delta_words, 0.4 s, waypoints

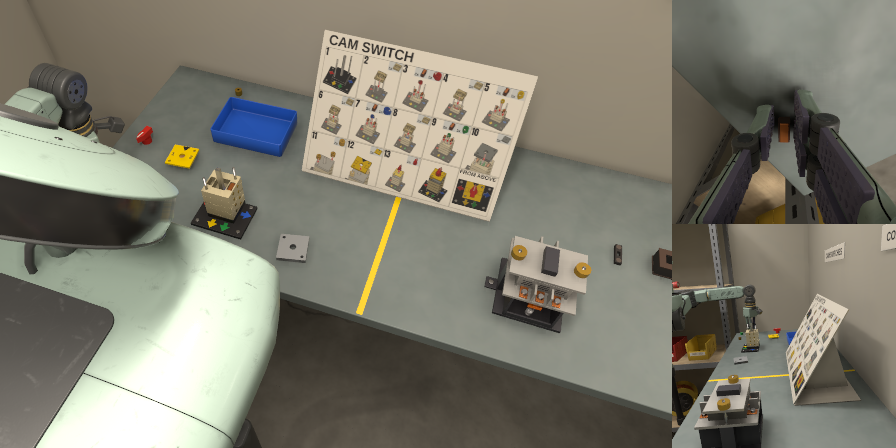R -483 860 738, -5 100 -3, 58 1 -82, 17. Base. Camera 885, 2 80 59, 100 -2 0

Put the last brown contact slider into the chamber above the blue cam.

R right 0 tipaway 0 close 8 B500500500
